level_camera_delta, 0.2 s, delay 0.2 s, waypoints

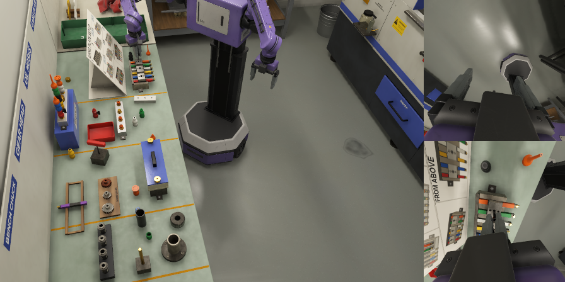R -330 1240 1640, 1 100 1, 83 -1 56, 9. L 299 1106 1302, 0 100 0, -85 0 52, 94. Base. Camera 1351, 4 76 64, 100 -6 0

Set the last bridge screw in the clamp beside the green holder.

R500507500499500500491 L500500500 B500500500
